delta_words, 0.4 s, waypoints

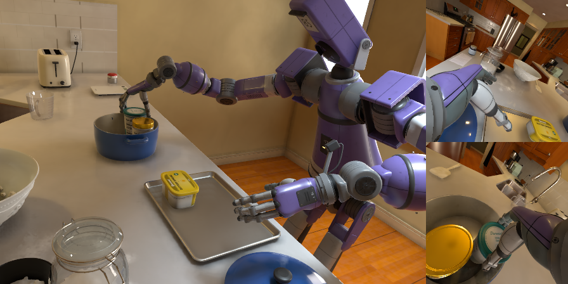R -264 448 1293, -5 100 0, -99 -5 10, 93, tips 16 -9 124, 21 99 126, 4 98 125, -13 93 121. L 137 395 651, -65 50 58, 66 0 75, 96, tips 15 12 123, 21 -106 124, 4 -106 125, -13 -107 122. Camera 588, 4 39 92, 99 -11 0

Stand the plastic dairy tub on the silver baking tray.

R left 1 up 8 tipaway 0 close 15t500537503i500479502m500485499r500497500 L right 1
